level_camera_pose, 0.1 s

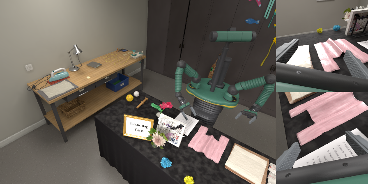R 555 1153 1224, 46 58 -67, -84 5 -54, 110. L 997 1074 1107, -80 11 -59, -53 31 79, 110. Base. Camera 1266, 1 57 82, 100 -1 0
R639788556546558433416505446110 L749769527420511441447531579110 B500500500

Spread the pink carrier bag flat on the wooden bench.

R636796544529574439406509466110
